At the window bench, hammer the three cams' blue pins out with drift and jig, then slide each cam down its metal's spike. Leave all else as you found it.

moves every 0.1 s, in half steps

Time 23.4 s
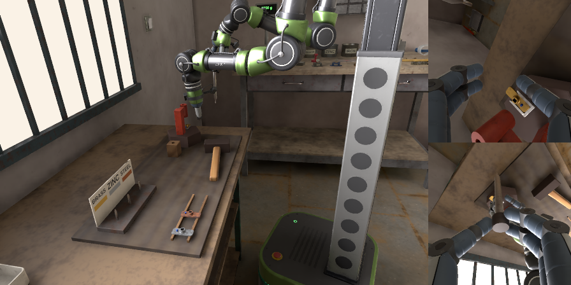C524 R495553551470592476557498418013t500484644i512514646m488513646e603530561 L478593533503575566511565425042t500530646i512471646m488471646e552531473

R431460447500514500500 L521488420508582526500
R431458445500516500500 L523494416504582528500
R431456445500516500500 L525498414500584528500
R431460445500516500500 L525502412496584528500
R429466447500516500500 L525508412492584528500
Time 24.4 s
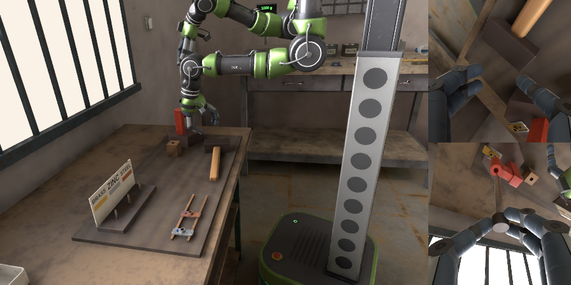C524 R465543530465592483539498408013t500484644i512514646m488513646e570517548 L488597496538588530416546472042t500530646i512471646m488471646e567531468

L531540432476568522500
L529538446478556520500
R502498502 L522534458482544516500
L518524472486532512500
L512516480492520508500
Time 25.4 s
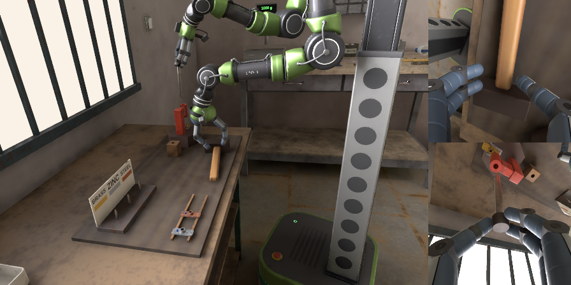C524 R464543530465592484538498408013t500484644i512514646m488513646e569516548 L494606483531595498405531506042t500530646i512471646m488471646e576530466

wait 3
L504498502
hold
hold
Rt500509497i500491496m500491496
hold
hold
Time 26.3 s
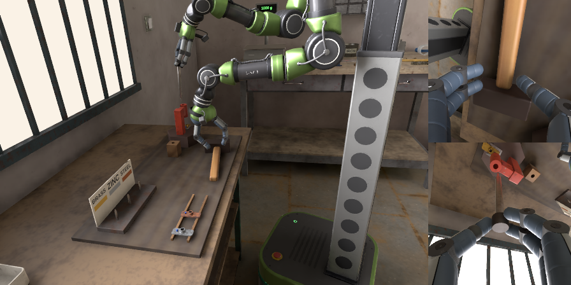C524 R464543530465592484538498408013t500483645i512514646m488513646e569516548 L494606483531595498405531506042t500530646i512471646m488471646e577530466

R504508502502500498500
R506518504
R506526504502500496500
R506528504
R504528502
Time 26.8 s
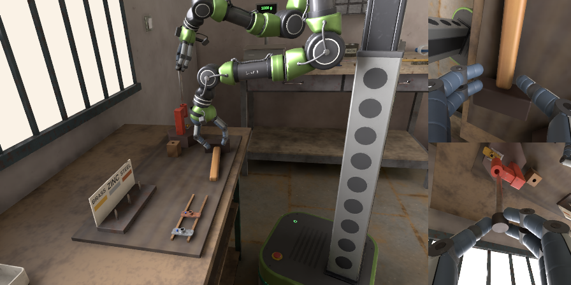C524 R464547531467593485538498408013t500483645i512513646m488513646e569516548 L494606483531595498405531506042t500530646i512471646m488471646e577530466

R504528500
R504528500
R504526500
R504524500
R502520500
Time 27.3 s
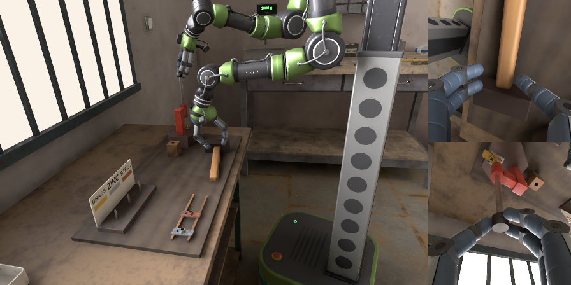C524 R464553530467593485538498408013t500483645i512513645m488513646e571517548 L494606483531595498405531506042t500530646i512471646m488471646e577530466

R502512500
R502506502
Ri500492498m500492497
hold
R504498500
hold
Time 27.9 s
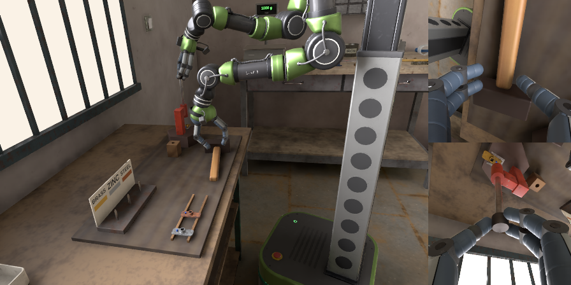C524 R464555531467593485538498407013t500483645i512513646m488513646e571517548 L494606483531595498405531506042t500530646i512471646m488471646e577530466

hold
R502506500 L504506502500500504500
R502518500 L504512502500500506500
R502534500 L506520502502500508500
R504544502 L504522500502500510500
R504552502 L504524500502500510500
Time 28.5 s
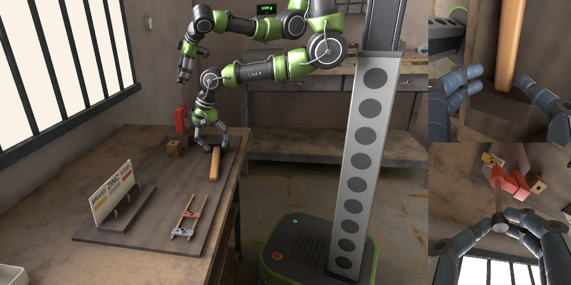C524 R464560530467593485538498408013t500483645i512513646m488513646e571517548 L495609483527596499404527506042t500530646i512471646m488471646e578529465

R504552502 L504522500500500510500
R504546500 L504520500
R504534500 L504518500500500504500
R502520500 L502516502
L502514502
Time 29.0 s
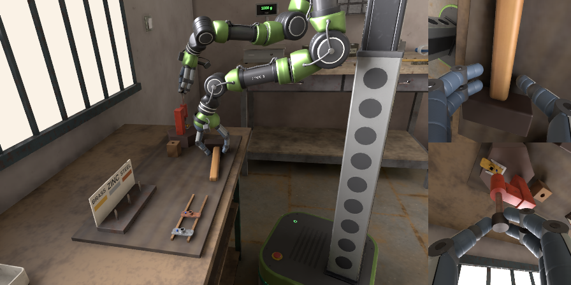C524 R464569530467593485538498408013t500483645i512513646m488513646e572518549 L495614483523597499403523506042t500530646i512471646m488471646e579529465

hold
hold
hold
R502502500502500500500t500513495i500490496m500489496 Lt500496500i500504500m500504500
R502506498t500523489i500482492m500481492 Lt500495500m500505500
R502508498t500529484i500476489m500476488 Lt500495500i500505500
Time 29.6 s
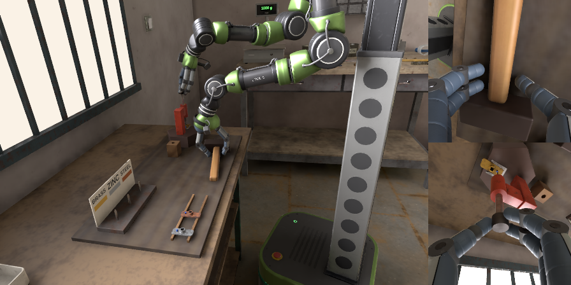C524 R464570530467593485538499407012t500484644i512513646m488513646e572518548 L495615483523597499403523506036t500527646i512474646m488474646e579529465

R502508500502500500500t500523489i500482492m500482491 Lt500495500i500504500m500505500
R502506500t500507498i500494498m500494498 Lt500495500i500504500m500504500
Rt500498500i500501500m500501500 Lt500495500i500504500m500504500
Rt500497500i500503500m500503500 Lt500495500i500504500m500504500
Rt500496500i500504500m500504500 Lt500500499i500504500m500504500
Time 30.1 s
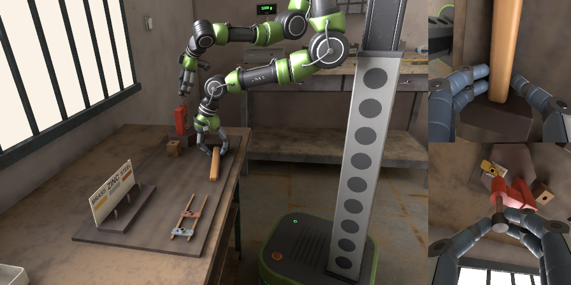C524 R464571530467593486538500408016t500482645i512514646m488514646e571517548 L495615483523597499403523506025t500521646i512479646m488479646e579529465

Rt500496500i500505500m500504500 Lt500499499i500499500m500500501
Rt500494500i500508500m500507500 Lt500487495i500509497m500509497
Rt500497501i500506501 Lt500474489i500518493m500518493
Lt500467483i500525489m500525488
Rt500500501 Lt500469484
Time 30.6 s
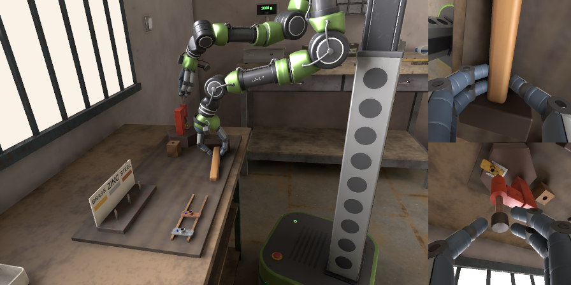C524 R464571530467593486538500408029t500476645i512522647m488521646e571517548 L494615483523597499403523506020t500518644i512480646m488480646e579529465

R504496500 L504494500i500525489m500526488
R504488502m500501501 L502484500500500496500
R506476502498500500500t500496500i500504500m500505501 L502472502500498492500
R510458510496498500500t500495500i500505500m500506501 L504458512500492486500
R518448522492496500500t500495500m500505500 L510450524500484482500
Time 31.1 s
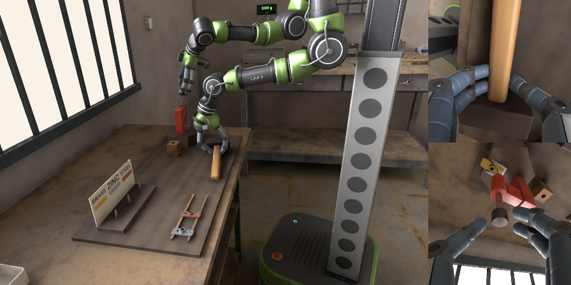C524 R464568530467593485538499408035t500474646i512525647m488525647e572518549 L495613483527596499404527505020t500518644i512481646m488481646e578529465

R537448548486490498500 L518454540500474478500
R557454573478482498500 L521452552500466478500
R575462591476476500500 L525458560502460478500
R581462595476474504500 L525460564502458478500
R585462593478474510500 L523462564504458478500
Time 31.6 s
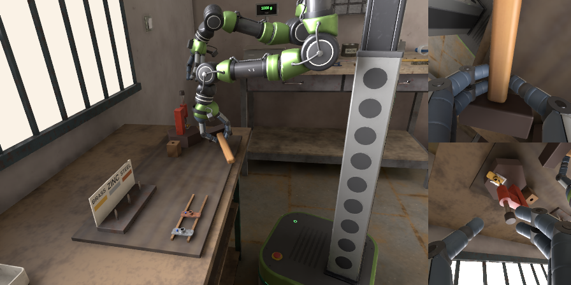C524 R475558544470590469549486414040t500471646i512528647m488528647e584525558 L500605494541591509411541483020t500518644i512481646m488481646e573530465

R585460589480474514500 L523460562506458478500
R587458585484474520500 L519458560508458480500
R587456583490476524500 L519456560510458480500
R585458575494478526500 L519454560510460480500
R577462567496482526500 L517452560512460480500
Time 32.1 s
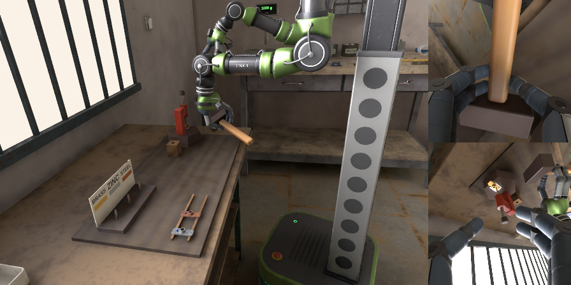C524 R493550562466582453566486426040t500471646i512528647m488528647e604530565 L504597508548583527427556461020t500518644i512481646m488481646e569531465

R559470549498486520500 L513450560512460480500
R540478534500490514500 L511448558514458480500
R522488516 L509448556516458482500
R510494506500498504500 L507448554516458484500
L507448552518460484500
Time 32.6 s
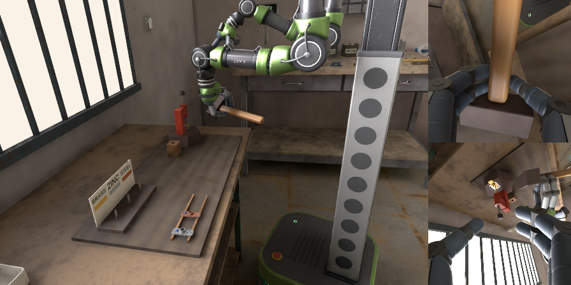C524 R501545569461578450572492431040t500471646i512528647m488528647e613531564 L506587521547573550449569448020t500518645i512482646m488482646e567531466

L505446552518460484500
L503446550520460486500
L501446548520460488500
L500446544522460490500
L496446542522460490500
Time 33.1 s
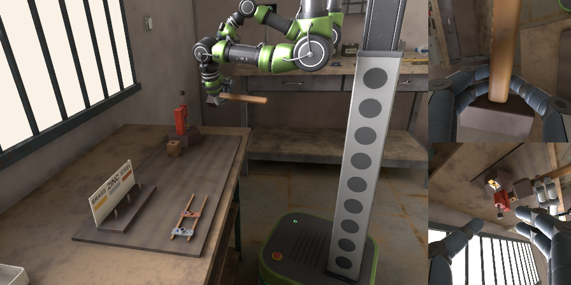C524 R501545569461577450572492431040t500471646i512528647m488528647e614531564 L506577533535560572472580447020t500519645i512482646m488482646e570531465

L494448540524460492500
L490450536524460492500
L488452534524460494500
L486452530524458496500
L484456526524458498500t500469484i500522490m500523490
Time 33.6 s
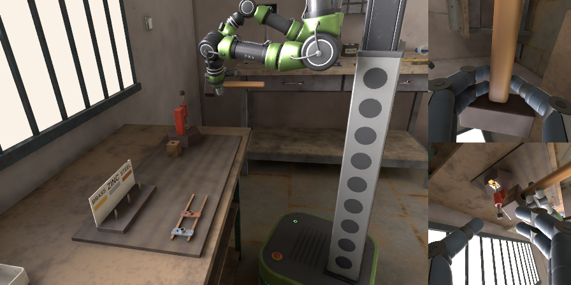C524 R501545569461577450572492431040t500471646i512528647m488528647e614531564 L503567541513545588491589455020t500519645i512483645m488483646e575530462

L480456522526460500500
L476460518526460502500
L472462516526460502500
L470468510524460504500
L466470506524460504500
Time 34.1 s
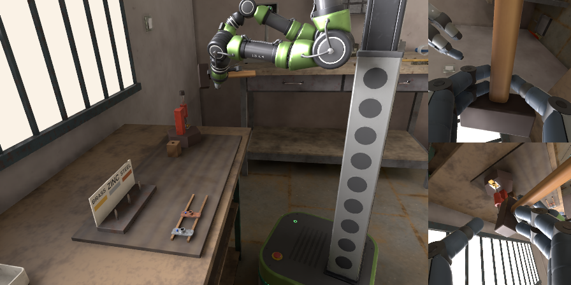C524 R501545569461577450572492431040t500471646i512528647m488528647e613531564 L497559546485529595502596471020t500520645i512483645m488483646e581528458

L464474500524460508500
L460476496524460508500
L456482488524460510500
L452484482524460512500
L448490475522460514500
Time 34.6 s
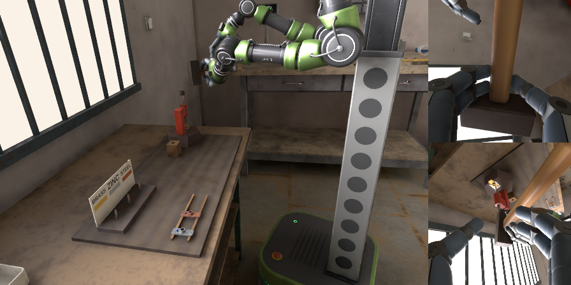C524 R501545569461577450572492431040t500471646i512528647m488528647e613531564 L486555545457511590502599489019t500520645i512483645m488483645e586526455

L444494471520460514500
L442500467520462514500
L444502467518466514500
L456502472514472512500
L470500480508480508500
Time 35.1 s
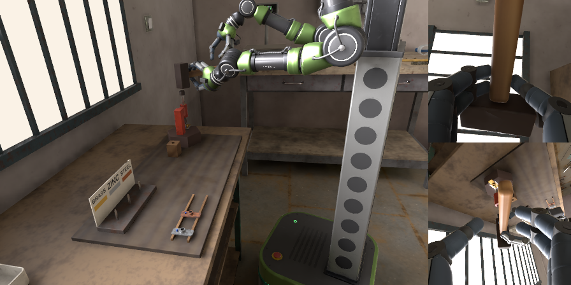C524 R501545569461577450572492431040t500471646i512528647m488528647e613531564 L474556538435494575493600502019t500520645i512483645m488483645e586526455

L486498488
hold
hold
L502494498500500502500
Li500520492
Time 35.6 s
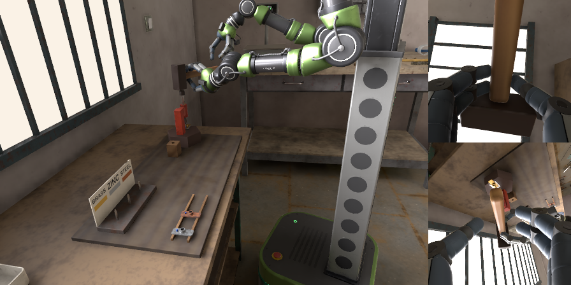C524 R501545569461577450572492431040t500471646i512528647m488528647e613531564 L472556536431492572491600503019t500520645i512483645m488483645e586526455

hold
hold
R500506496 L502498500
R496516492 L502502500
R492530486 L502506500502500502500
R488540482 L500506498
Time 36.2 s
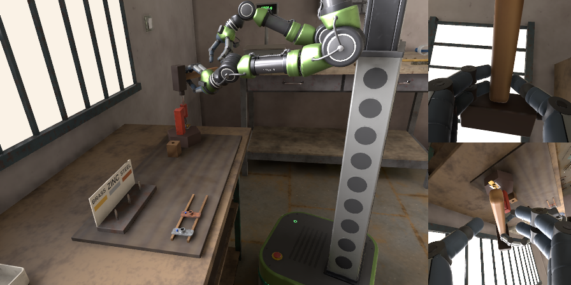C524 R499549568461577450572492431040t500471646i512528647m488528647e614531564 L472557536431491572491600504019t500520645i512483645m488483645e586526455

R484546478502500500500
R484548478 L502498498502498500500
R486540482
R492530486
R496516492
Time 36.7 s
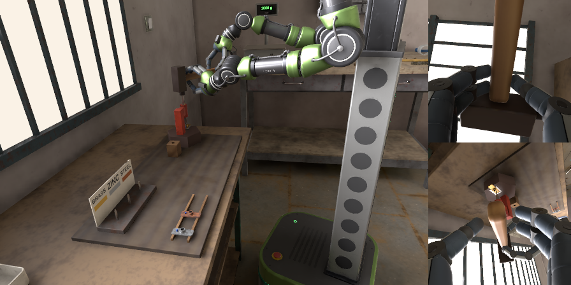C524 R496557564461578451572492431040t500471646i512528647m488528647e613531564 L472558536431490572491599504019t500520645i512483645m488483645e586526455

hold
hold
Rt500505500i500495500m500495500
Rt500513500i500487500m500488500
Rm500488500
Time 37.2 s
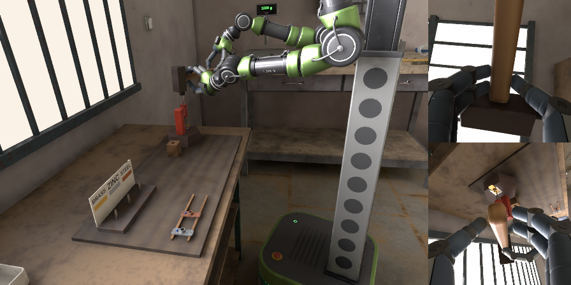C524 R496558564461578451572492431026t500478646i512521647m488522647e613531564 L472558536431490572491599504019t500520645i512483645m488483645e586526455

Rt500503499i500498499m500498499
Rt500510496i500492497m500492497
Rt500519491i500485494m500485494
Rt500528486i500477491m500477491
Rt500529483i500476489m500475489
Rt500529484i500476489
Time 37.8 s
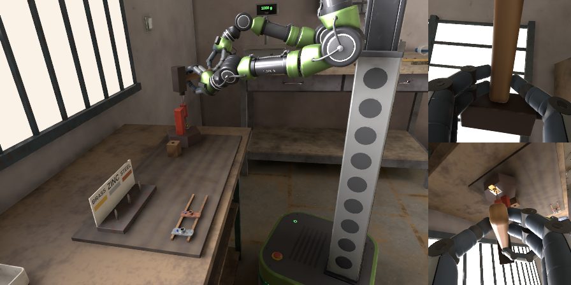C524 R496558564461578451572492431014t500485644i512515645m488516645e613531564 L472558536431490572491599505019t500520645i512483645m488483645e586526455

hold
Rm500475489
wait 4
L502494498
hold
hold
R504498500500500500500 L502498498t500475489i500515495m500517493
Lt500491497i500505498m500506498
Lt500501500i500499500m500499500
Lt500502500i500498500m500498500
Lt500502500i500497500m500496500
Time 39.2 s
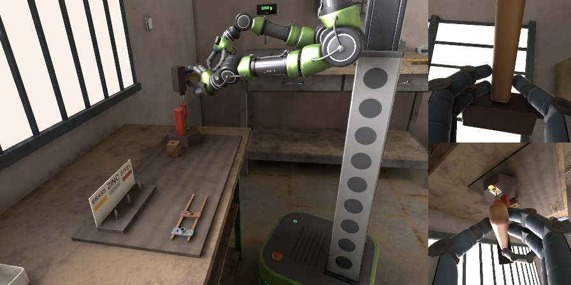C524 R496558564461578450572492431014t500485644i512515645m488516645e613531564 L472558536431490572490599505025t500524645i512482645m488482646e586526455

R502498500 Lt500502499i500495500m500495500
Lt500504500i500493501m500493501
Lt500505500i500494501m500494501
Lt500503500i500495501m500495501
Lt500501500
R502496500500498500500 L504500502
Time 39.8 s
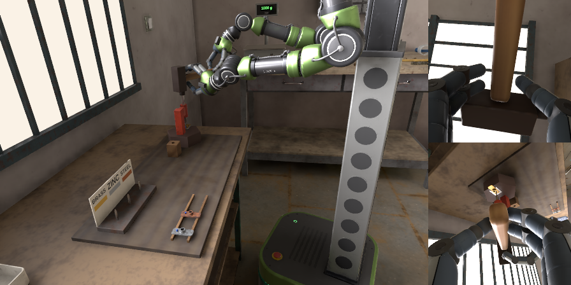C524 R496558564461578450572492431014t500485644i512515645m488516645e613531564 L471558536431490572491599505038t500529645i512474646m488474647e586527455

R500496500498492498500 L504498510498502500500
R500494502494484496500 L506496522496504498500
L508494540494508496500
R502496502496490498500 L509494552492510494500
L511494560490510494500
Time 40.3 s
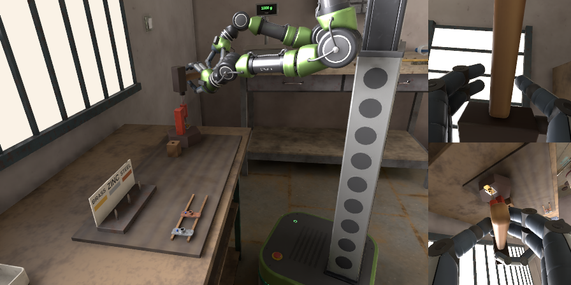C524 R495558564467577446577489437014t500485643i512516646m488516646e610531565 L472558542433494574493600502038t500529645i512474646m488474647e583527455

R504496498500498500500t500527485i500474488 L511492562490510494500
L513492562490510494500
L511492562490510494500
L509494554492510496500
L510486544494508498500
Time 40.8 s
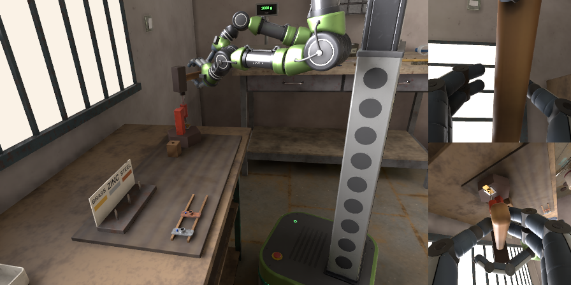C524 R496558564467577446577489437014t500485643i512516646m488516646e610531565 L474557555439502579497600495038t500528645i512473646m488474647e575529457

L516440534494506514500
L526384528494504532500
L536346528494506544500
L536332532498506548500t500495500
Rt500527485i500474488 L522390520498502526500t500487500
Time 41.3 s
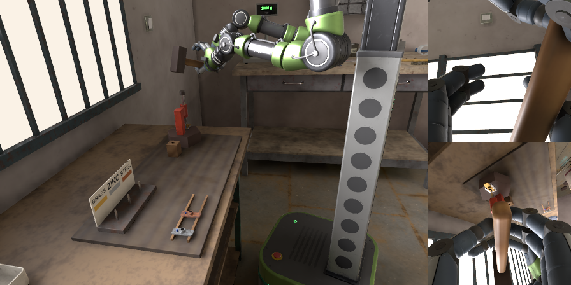C524 R495556564466577445577489437013t500487642i512517647m488516646e610531565 L479538561443493582476597491049t500539646i512473646m488474647e574529454

L500490502500498496500t500485500
L470636478502496454500t500488499
L450748461507496424500t500493499
L448712453507494436500
L460572456504496476500t500503500
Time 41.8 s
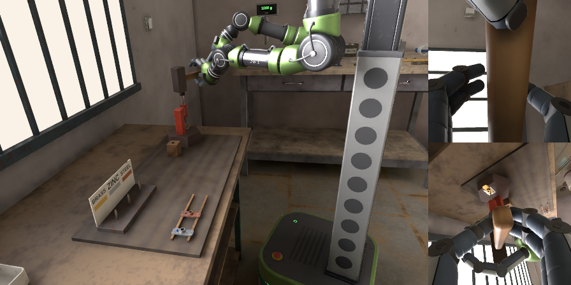C524 R496558564467577446577489438013t500487642i512517647m488517646e610531565 L473562558441506581503600494032t500522645i512473646m488473647e572530460

L478462468500498508500t500505501
L494444482t500505501
L502468494498500508500
hold
Lt500501500
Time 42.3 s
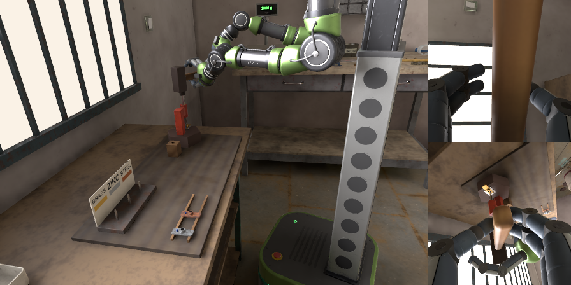C524 R496558564467577446577489438013t500487642i512517647m488517646e610531565 L471557554441505580499600494037t500527646i512473646m488473647e573530459

hold
hold
L502498498
hold
hold
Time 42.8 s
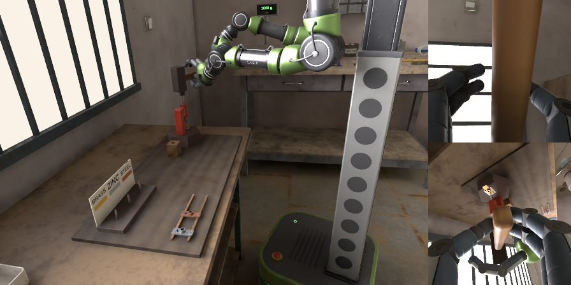C524 R496558564467577446577489438013t500487642i512517647m488517646e610531565 L470557554441505580499600494038t500528646i512473646m488473647e573530459

R502498500
hold
L504496500500500502500
R502500500 L522454518498500516500
R502506500 L548396540496500532500
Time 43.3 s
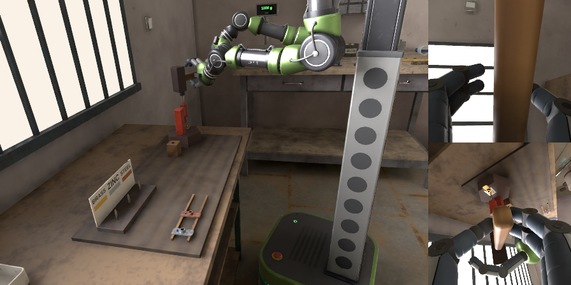C524 R495558564467577446577489438013t500487642i512517647m488517646e610531565 L471556555441504580497600493038t500528646i512473646m488473647e574530459

R502506500502500502500 L561348553494502546500
R504506498 L557322549495504552500
L532376530500502532500t500488499
L504484506502498498500t500485499
L474634480504496456500t500488499
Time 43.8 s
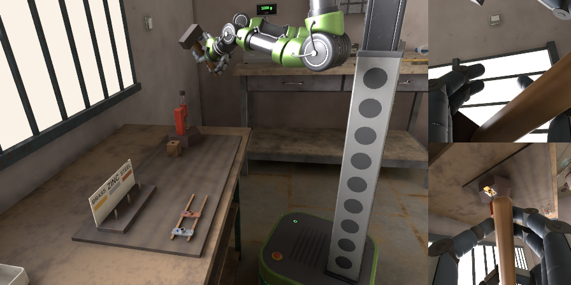C524 R496559564467577446577490438013t500488641i512518647m488517646e611531565 L480533562442492581473596491039t500529645i512473646m488473647e574529454

L450748461507496424500t500496500
L454734462509496428500
L480590478504496472500t500502500
L512434502498498516500t500503500
L534354518494502542500
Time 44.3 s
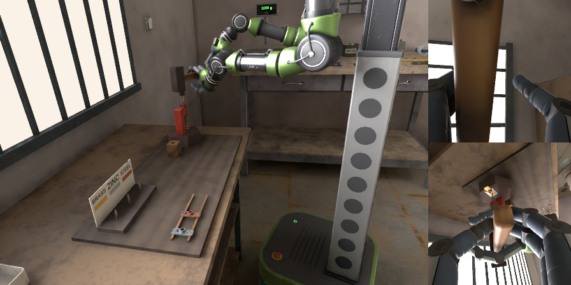C524 R495559564467577446577490437013t500487642i512518647m488516647e610531565 L473562557440507580503600493036t500526645i512473646m488472647e572530459

L540320526495504552500
R504498498 L544318530495504554500
R504506496500498498500 L532342528500504544500
R502512494 L510434514500500512500t500487500
L484570490502498474500t500487499
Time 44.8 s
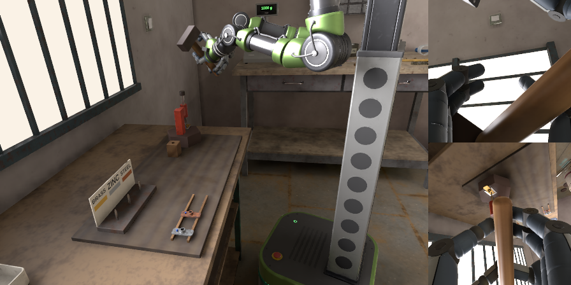C524 R496559564467577446578489438013t500487642i512518647m488517646e611531565 L480532562443491582472596491041t500531646i512473646m488473647e574529454

L460702470505496438500t500492499
L450762459509496422500
L468662470507496450500t500498500
L498502492500496496500t500501500
L526386510494498532500t500504501
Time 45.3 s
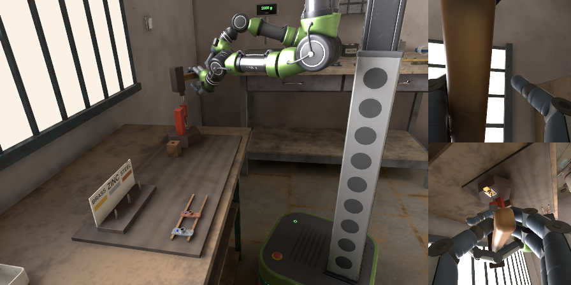C524 R495560564467578446578490438013t500487642i512517647m488516646e610531565 L473565557441508580506600494034t500523645i512473646m488471647e572530460

L536332524495502550500
L542318528495504554500t500503500
R504500498 L542322530495506552500
Rt500512494i500490495m500483492 L522396516498502528500
Rt500485509i500511506m500510505 L498516494500498494500t500496500
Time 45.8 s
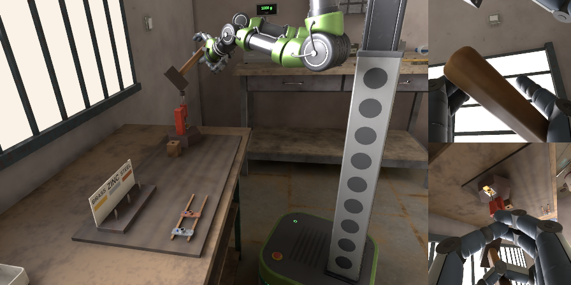C524 R496559564467577446578490438000t500502635i512502641m488503641e610531565 L480531562443491581472596491039t500529645i512473646m488473647e573529454

Rt500485509 L476624478504498464500
Rt500485509 L476618480504498466500
Rt500492504m500505502 Lt500501500
Rm500502501
hold
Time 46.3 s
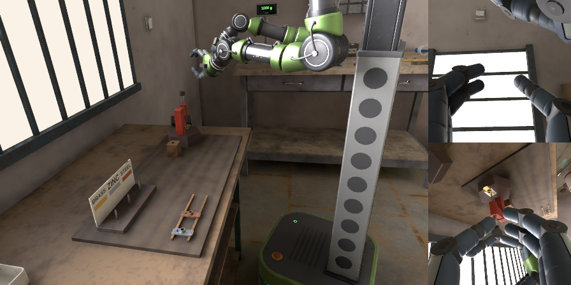C524 R495559564467577446578490438010t500486645i512513646m488513646e610531565 L476548559441499581488599493037t500528645i512473646m488473647e574529456

hold
hold
hold
hold
hold
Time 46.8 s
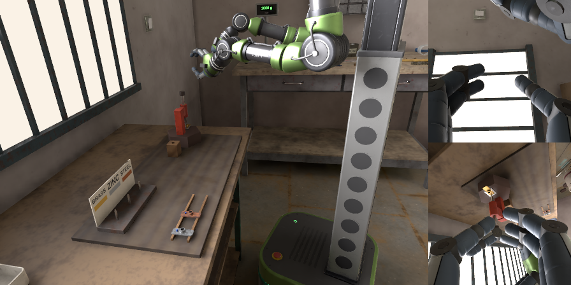C524 R495559564467577446578490438010t500486645i512513646m488513646e610531565 L476548559441499581489599492038t500528645i512473646m488473647e574529456

hold
hold
Rt500495500i500505500m500504500
Rt500487500i500513500m500513500
Rt500479500i500521500m500521500
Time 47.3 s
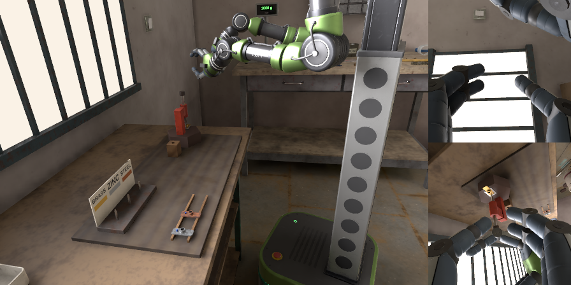C524 R495559564467577446578490438025t500478645i512520646m488520647e610531565 L476548559441499581489599492038t500528645i512473646m488473647e574529456

Rt500475500i500526500m500526500
hold
Rt500489500
hold
hold
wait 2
